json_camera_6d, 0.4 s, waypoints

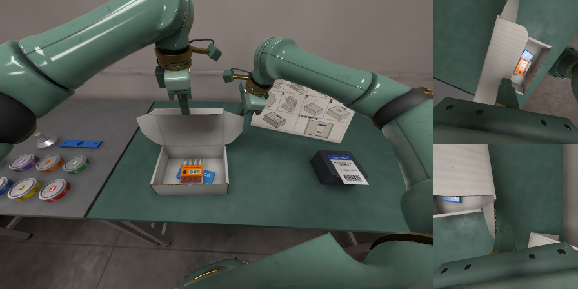R 79 -105 506, -24 42 87, -9 -91 42, 0. L -86 -95 397, -2 59 80, 16 80 -58, 0. Base. Head -16 48. Camera 503, 0 -67 -74
{"right": {"position": [0.079, -0.105, 0.506], "rotation": [-0.966, -0.021, -0.260, -0.092, -0.905, 0.415], "gripper": 0.000}, "left": {"position": [-0.086, -0.095, 0.397], "rotation": [0.987, -0.114, 0.111, 0.157, 0.796, -0.584], "gripper": 0.000}, "base": [0.000, 0.000, 0.000], "head": [-0.278, 0.838]}

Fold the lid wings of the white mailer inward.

{"right": {"position": [0.079, -0.105, 0.506], "rotation": [-0.966, -0.020, -0.258, -0.092, -0.905, 0.415], "gripper": 0.001}, "left": {"position": [-0.071, -0.124, 0.412], "rotation": [0.998, -0.039, 0.043, 0.057, 0.803, -0.593], "gripper": 0.000}, "base": [0.000, 0.000, 0.000], "head": [-0.276, 0.838]}
